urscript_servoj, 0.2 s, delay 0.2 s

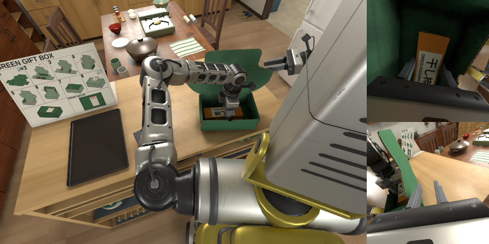R joints 71 38 -61 59 134 -69 -73, 599 -143 185, 16 93 -34, 98 -17 -2, 30. L joints 101 13 -112 87 103 -71 -16, 453 19 50, 0 0 -100, -100 -7 0, 58. Torso joints 393. Base. Camera -43 149 662, 58 8 -81, 7 -100 -5
servoj([1.2472, 0.6702, -1.0590, 1.0249, 2.3438, -1.2122, -1.2709]) # right
rq_move(184) # right
servoj([1.7680, 0.2225, -1.9607, 1.5184, 1.7891, -1.2428, -0.2782]) # left
rq_move(121) # left
set_torso([0.393])
set_base([0.000, 0.000, 0.0000])

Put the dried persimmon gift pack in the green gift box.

servoj([1.2475, 0.6688, -1.0577, 1.0233, 2.3451, -1.2211, -1.2746]) # right
servoj([1.7686, 0.2275, -1.9587, 1.5217, 1.7889, -1.2450, -0.2832]) # left
rq_move(84) # left
set_base([0.000, 0.000, -0.0004])
